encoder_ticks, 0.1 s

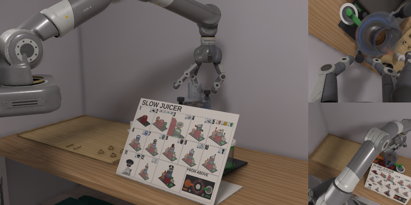R joints -17 55 -8 57 -16 81 -171, 760 155 284, -1 0 -100, -92 40 0, 32, tips 0 -29 176, 30 124 157, 0 26 178, -30 124 158. Torso joints 978. Base. Camera 63 -1300 595, 30 93 -22, 95 -31 -2
1860,2676,1954,2700,1867,2967,107,32,0,-29,176,30,124,157,0,26,178,-30,124,158,978,0,0,2048

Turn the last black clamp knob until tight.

1862,2675,1956,2703,1873,2962,110,22,0,-24,176,30,124,157,0,22,178,-30,124,158,978,0,0,2048
